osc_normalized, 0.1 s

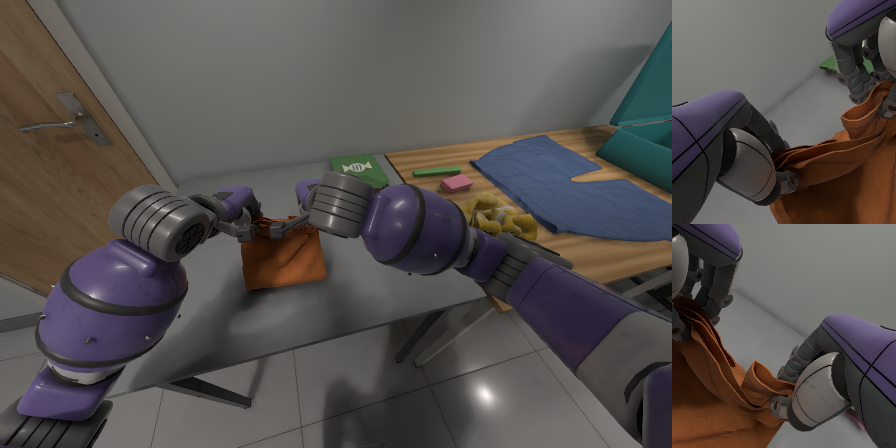R 524 -24 930, 23 8 -97, 97 9 24, 1, tips 16 40 123, 20 55 124, 5 58 124, -12 53 122. L 528 89 931, 22 -10 -97, -95 19 -24, 1, tips 16 -40 123, 21 -57 125, 4 -56 125, -13 -52 122. Base. Head -11 47. Camera 178 -16 1283, 66 -13 -73, -20 -98 0

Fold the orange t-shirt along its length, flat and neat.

[0.000, 0.000, 0.000, 0.000, 0.000, 0.000, 1.00, 0.000, 0.000, 0.000, 0.000, 0.000, 0.000, 0.000, 0.000, 0.000, 0.000, 0.000, 0.000, 0.000, 0.000, 0.000, 0.000, 0.000, 0.000, 0.99, 0.000, 0.000, 0.000, 0.000, 0.000, 0.000, 0.000, 0.000, 0.000, 0.000, 0.000, 0.000, 0.000, 0.000, 0.000, 0.000, 0.000]
